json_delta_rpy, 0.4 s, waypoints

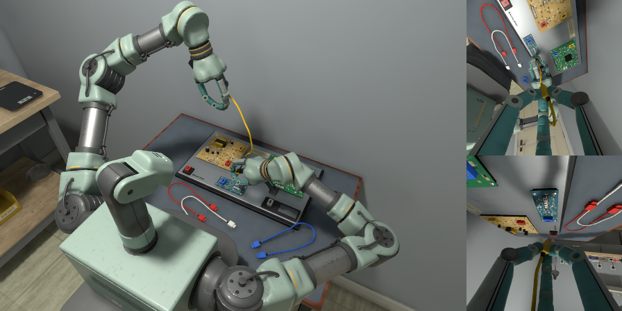R 449 -2 975, 18 76 -63, -85 44 29, 6, tips 0 -11 147, 6 9 147, -6 9 146. L 468 58 1221, 4 -36 -93, 100 8 1, 5, tips 0 14 148, 5 -6 147, -7 -6 147. Base. Camera -172 -312 1744, 63 33 -71, 47 -88 1

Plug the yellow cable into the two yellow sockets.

{"right": {"position": {"x": 57.9, "y": -19.2, "z": 0.0}, "rotation": {"roll": -10.8, "pitch": 2.8, "yaw": -17.0}, "grip": 0.20, "thumb": {"thumb_x": 0.0, "thumb_y": 37.7, "thumb_z": -31.5}, "index": {"index_x": -13.7, "index_y": -27.9, "index_z": -16.6}, "middle": {"middle_x": 13.0, "middle_y": -27.8, "middle_z": -16.6}}, "left": {"position": {"x": 48.6, "y": 36.3, "z": -50.8}, "rotation": {"roll": 1.8, "pitch": -2.0, "yaw": 26.3}, "grip": 0.20, "thumb": {"thumb_x": 0.0, "thumb_y": -38.0, "thumb_z": -28.9}, "index": {"index_x": -13.2, "index_y": 26.4, "index_z": -16.8}, "middle": {"middle_x": 12.3, "middle_y": 25.1, "middle_z": -15.8}}}
